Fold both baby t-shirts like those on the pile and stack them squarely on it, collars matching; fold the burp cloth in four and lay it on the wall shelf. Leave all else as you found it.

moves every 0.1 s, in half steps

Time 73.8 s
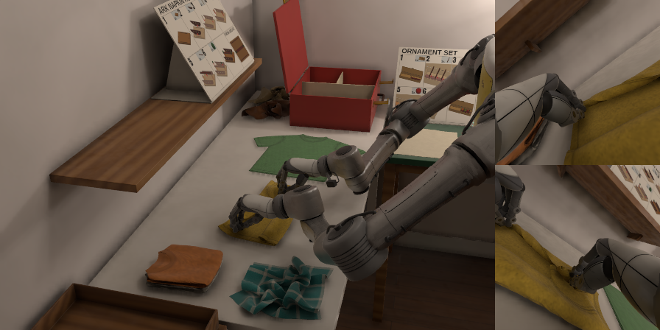C527 R518718625454587519420451533000t517542634i525553636m506551634r489551631e624681670 L486721581454587519580550467000t518453633i526443636m506449633r489445631e547670478

Rt506541477
Rt506541477
Rt506541478 L502496500t500499499i499502499
Rt506541478 L500488500498504498500t499504500i500497500m500494502r500495501
Rt506541477 L498480502497508493500t498514501i502485502m500489501r500491500
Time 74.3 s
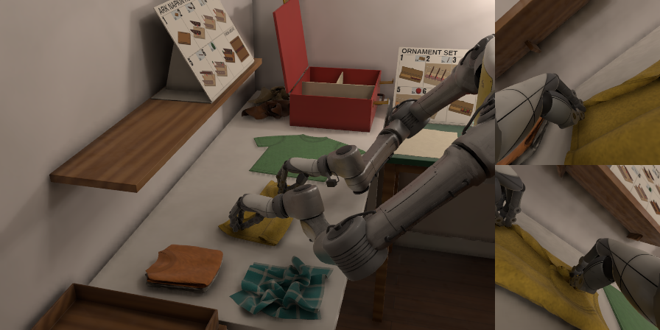C527 R518718625454587519420451533000t517542634i525553636m506551634r489551631e624681670 L486720581455587519580549466000t518455633i526443636m506444635r489444631e546670478

Rt506541477 L493468503494514487500t497520501i501481501m500486500r500481500e471452494
Rt506541477 L491464505490518482500t497517500i500483500m500485500e462438495
Rt506541478 L489470506489520480500i499492499m500488501e462434499
Rt506541478 L486482510489522480500i499498499
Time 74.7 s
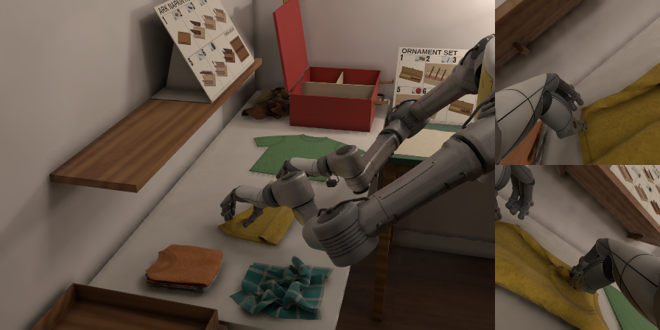C527 R518718625454587519420451533000t517542634i525553636m506551634r489551631e624681670 L484715582467593518580538454034t514475634i526423637m506427636r489425631e540659477

Rt506541477 L482488514489522480500t500501500m500498500r500499500
Rt506541477 L478490515488522482500t500499500
Rt506541478 L475492519488522484500
Rt506541478 L475494519486524484500t500499501i499501500m501500500
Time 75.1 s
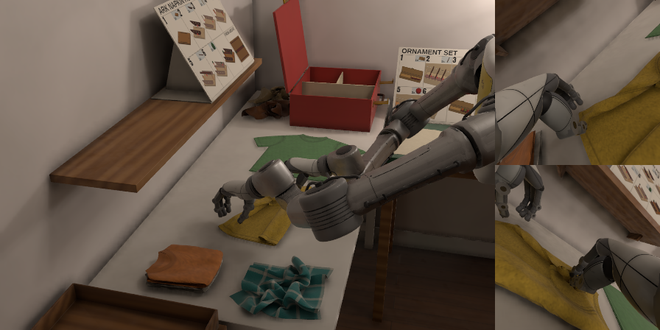C527 R518718625454587519420451533000t517542634i525553636m506551634r489551631e624681670 L480714586482597514576523439035t514475633i526424636m506425636r489424632e534646481

Rt506541478 L477494519486524484500
Rt506541477 L480494515486524486500
Rt506541477 L486506512488522488500
Rt506541477 L491520509489520490500e484448566
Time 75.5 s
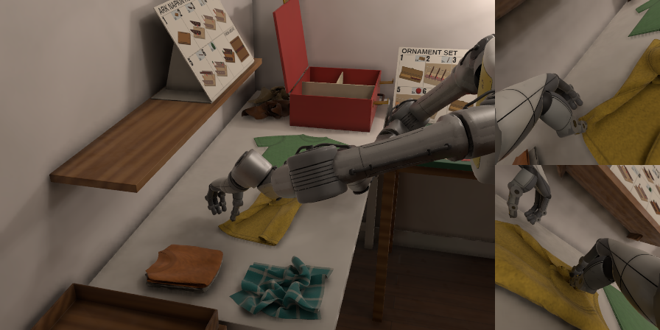C527 R518718625454587519420451533000t517542634i525553636m506551634r489551631e624681670 L476714589494600507566509425034t514474634i525425636m507425636r489424632e528633491

Rt506541477 L495532505491512493500e494476556
Rt506541477 L496534501494506497500e501502538
Rt506541478 L502534500
R502498498t506541478 L502524498
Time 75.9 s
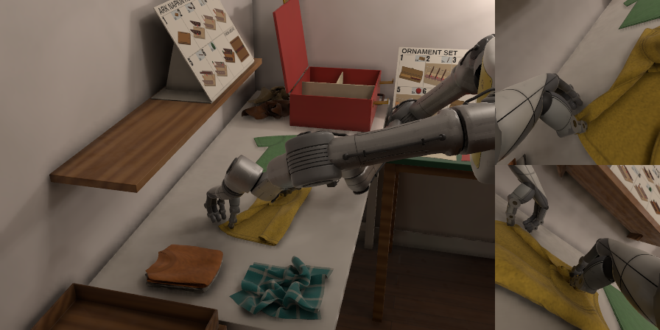C527 R518718625454587519420451533000t517542634i525553636m506551634r489551631e624681670 L475721590498600503561504421034t514474634i525425636m507425636r489424632e528631498

Rt506541477 L504512499500500500500
Rt506541477
Rt506540477 L502504498
Rt506540477
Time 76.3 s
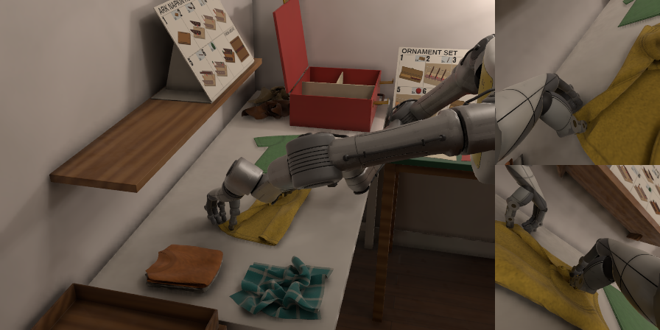C527 R518718625454587519420451533000t517542634i525553636m506551634r489551631e624681670 L475723590498600503561503421033t515474634i525425636m507425636r489424632e528631499

Rt506541478 Lt500498500i500503500m500502500r500502500
Rt506540478 Lt501495500i500507500m500506500r500506500
Rt506540478
Rt506540478 Lt501495500i500507500m500506500r500506500
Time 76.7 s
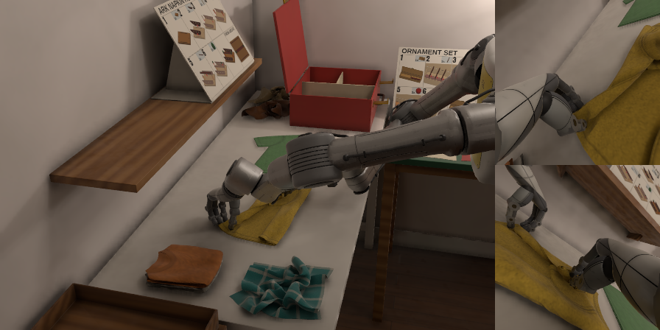C527 R518718625454587519420451533000t517542634i525553636m506551634r489551631e624681670 L475723590498600502561503421024t515471634i525431636m507430636r489430632e528631499

Rt506540478 Lt501495500i500507500m500506500r500506500
Rt506540478 Lt501495500i500507500m500506500r500506500
Rt506540478 Lt501494500i500507500m500506500r500506500
Rt506540478 Lt501494500i500507500m500506500r500506500
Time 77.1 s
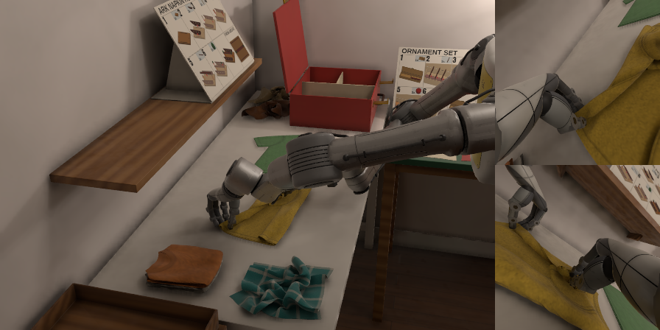C527 R518718625454587519420451533000t517542634i525553636m506551634r489551631e624681670 L475723590498600502561503421012t516467635i525440636m507438636r489437632e528631499

Rt506540478 Lt501494499i500508499m500506499r500506500
Rt506540478 Lt501494499i500508498m500506499r500506500
Rt506540478 Lt501494500m500506500r500506500
Rt506540478 Lm500505500r500506500
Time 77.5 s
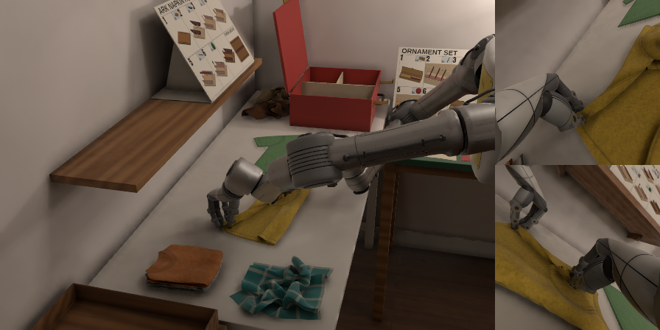C527 R518718625454587519420451533000t517542634i525553636m506551634r489551631e624681670 L475723590498600503561503421001t516463635i525447635m507445636r489445632e528631499

Rt506540478 L502504498t500499500m500505500
Rt506540478 Lt502483495i497509497m499505498r500503499
Rt506540478 Lt504468486i495517492m499509495
Rt506540478 Lt506456477i493523488m499512492
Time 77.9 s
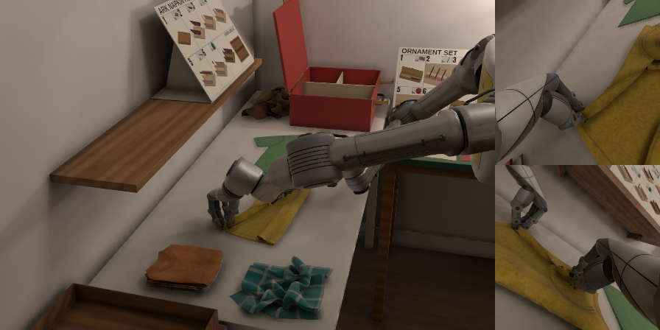C527 R518718625454587519420451533000t517542634i525553636m506551634r489551631e624681670 L475723590498600503561503421000t517461635i525447635m506448635r489449631e528631499

Rt506540478 Lt506457477
Rt506540478 Lt506459478
Rt506540478 Lt505460478m502509495
Rt506540478 Lt505461478i492525487
Rt506540478 Lt505461478
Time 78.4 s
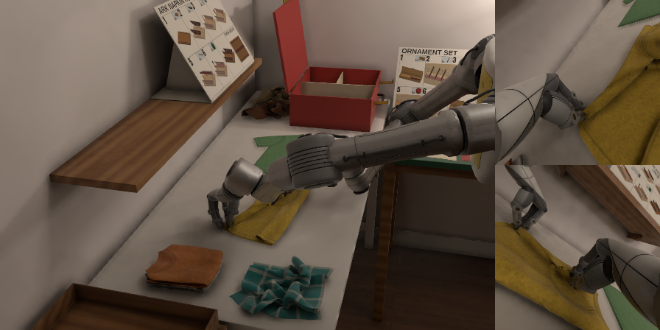C527 R518718625454587519420451533000t517542634i525553636m506551634r489551631e624681670 L475723590498600503561504421000t517457634i526446636m503450633r489451630e528632499

Rt506540478 Lt505461478
Rt506540478 Lt505461478
Rt506540478 Lt505461478
Rt506540478 Lt505461478
Rt506540478 Lt505461478
Rt506540478 Lt505461478
Rt506540478 L502498498t505461478
Rt506540478 L503492496t505461478
Rt506540478 L505484493502496500500t505461478
Rt506540478 L510474489504492503500t505461478
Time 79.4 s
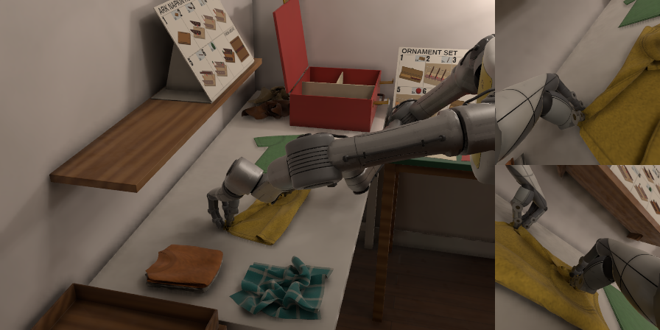C527 R518718625454587519420451533000t517542634i525553636m506551634r489551631e624681670 L475722589498600503561504421000t517457634i526446636m503450633r489451630e528631497

Rt506540478 L516472488505488505500t505461478
Rt506540478 L518474486507482507500t505461478
Rt506540478 L520478489511478510500t505461478
Rt506540478 L518484486512476512500t505461478
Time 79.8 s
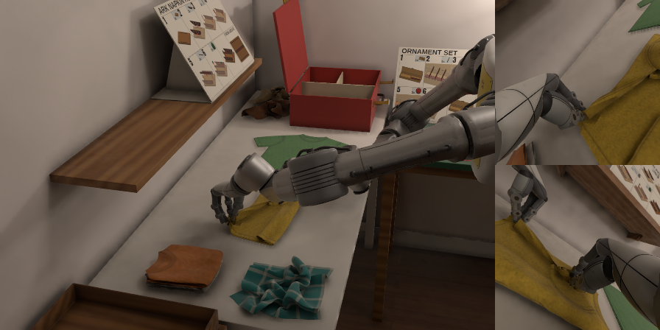C527 R518718625454587519420451533000t517542634i525553636m506551634r489551631e624681670 L478716587492599507570511429000t517457634i526446636m503450633r489451630e530637488

Rt506540478 L520490487512476512500t505461478
Rt506540478 L520496485512476514500t505461478
Rt506540478 L523500483512476516500t505461478
Rt506540478 L523504483512476516500t505461478
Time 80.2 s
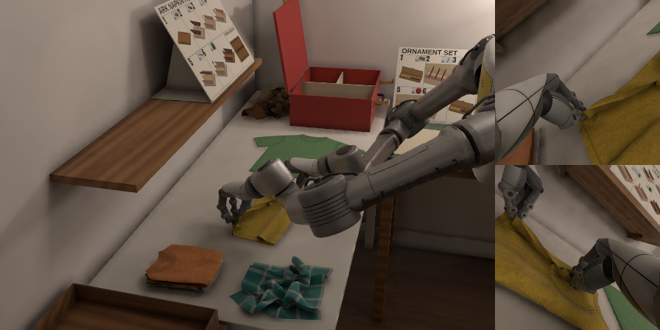C527 R518718625454587519420451533000t517542634i525553636m506551634r489551631e624681670 L481715584481597513579523444000t517457634i526446636m503450633r489451630e534648480

Rt506540478 L525506483512478518500t505461479e529558484
Rt506540478 L524510485511480520500t505461479e530558488
Rt506540478 L524516485511482522500t505461479e533560493
Rt506540478 L522522487511482522500t505461478e537564497
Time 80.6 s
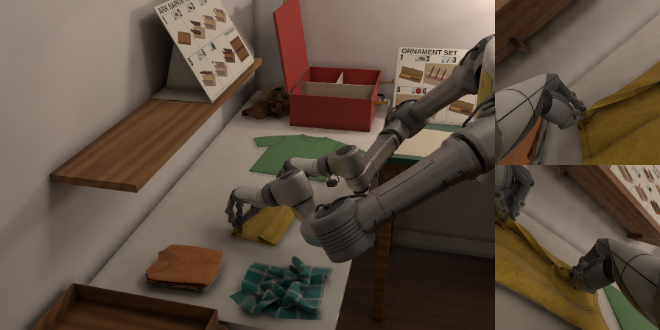C527 R518718625454587519420451533000t517542634i525553636m506551634r489551631e624681670 L485716581466592517582538458000t517457634i526445636m503450634r489451630e541660477

Rt506540478 L520524489511486522500t505462478e534556501
Rt506540478 L515522494508490517500t505462478m502509495e528544504
Rt506540478 L509514495505496511500t505462478
Rt506540478 L504506499501498504500t505462478
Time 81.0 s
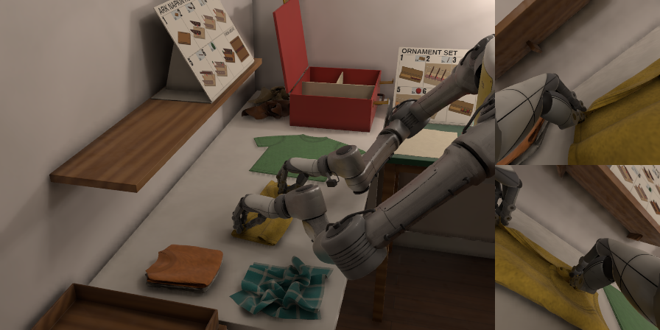C527 R518718625454587519420451533000t517542634i525553636m506551634r489551631e624681670 L487720580454587519580550467000t517457634i526446636m508449634r489449631e546669477

Rt506540478 Lt505461478m497511494
Rt506540478 Lt505461479
Rt506540478 Lt505461478
Rt506540478 Lt505461478
Rt506540478 Lt505461478
Rt506540478 Lt505461478
R502498498500500498500t505539479i493476488 L502498498500500498500t505462479i492525487r500499501
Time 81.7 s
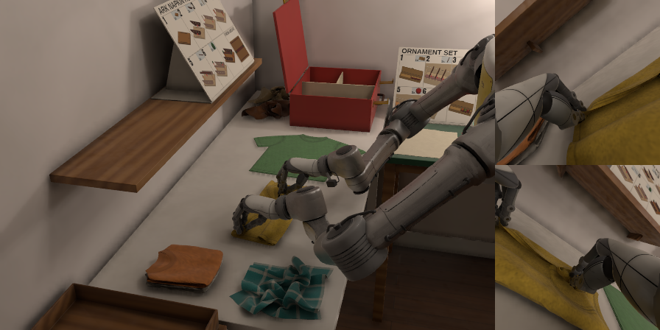C527 R518718625454587519420451533000t517542634i525553636m506551634r489551631e624681670 L487721580454587519580550467000t517457634i526446636m508449634r489449631e546669477

R504494499495500489500t503526487i496488494m500500498r500507501 L506494499495500489500t502475488i496512494m499501498r500492501
R507492497492500483500t499501497i499508500m501514501r500515501 L508492497493500481500t499500498i499493499m500487500r500485501
R511490495491500478500t497485500i500519501m501523502r500519500 L511490495491500477500t497517501i499483500m500477502r500480501
R513490494491500477500t497480501i500521499m500520502r500513499 L511492494489500476500t496521501i499480500m499480501r500487500
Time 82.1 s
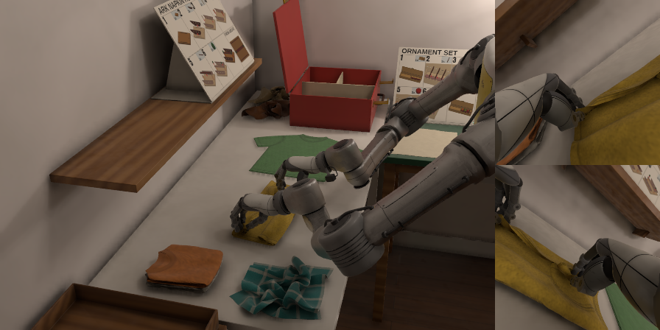C527 R519718625462591516416459535000t518543633i524559636m506560634r489562632e623679671 L489720579462591516584542465000t518456632i526441636m507441634r489438632e544666477

R515490492490500474500m500513500r500510499 L513492494489500476500i499483500m499486501r500490499
R515494492490500474500t499493500i500506499m500504500r500507500e481480507 L515494494489500476500t499506500i499493499m499495500r500494499e477464509
R515494494491500477500t500499500e481480507 L515494494489500478500i500499499m500499500
R517496494493500479500t500501500i500499500e483484506 L515494494489500478500t500499500i500501500
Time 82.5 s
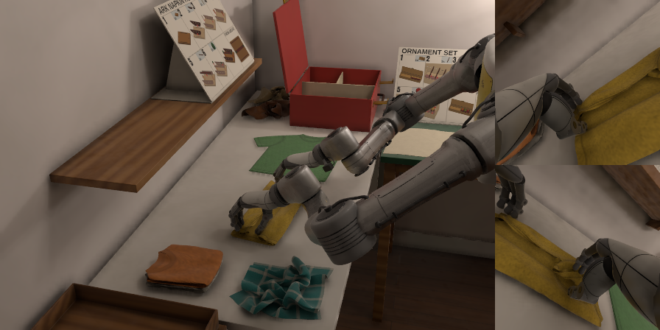C527 R523717623480598508410479537036t514524634i525577635m507576635r489576631e620675672 L492719578479597509590522463036t514475634i524423635m506423635r489424631e540659477

R519498493493500481500e488488502 L513496494491500480500
R517496492492500483500 L513496494492500483500
R517496492494500485500 L515496494494500485500t500496500m500501500r500503500
R520496491496500487500 L517496494496500487500t501492499i500503500m500502500r500505500
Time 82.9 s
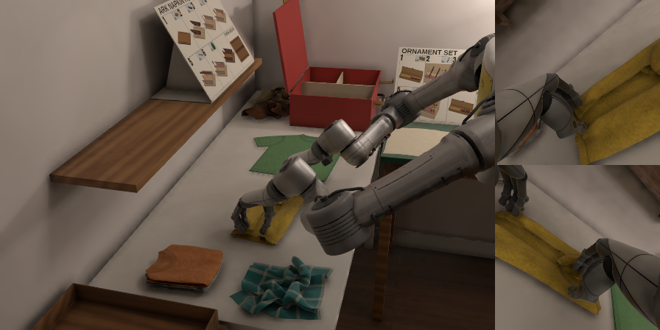C527 R527717621493600503408492538035t514525634i525576635m507576635r489577631e618673673 L495719576492600503592508462034t515474634i525424635m506424635r489424631e538654478

R520498491495500489500 L517496494495500489500t501492498i500504499m500502499
R519498493497500492500 L515496492495500491500t500495499m500502499r500503500
R521498493497500493500 L515496492497500493500t499499500i500501500m500502500r500502500
R519498493499500496500 L515496494499500496500t499502501i500499501m500501501
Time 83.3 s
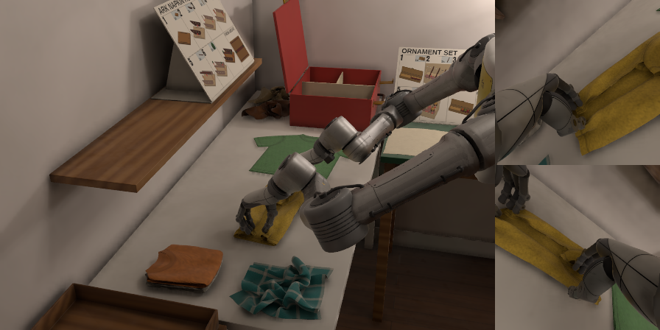C527 R531717620499600500407499538035t514525634i525576635m507576635r489577631e618673673 L499719575499600501592502462024t516467633i525427635m506427634r489429631e537653478

R513498494 L511496495t499503501r500501500
R505498497500500498500 Lt499502501r500502500
Li500501500m500501500
Lr500502500
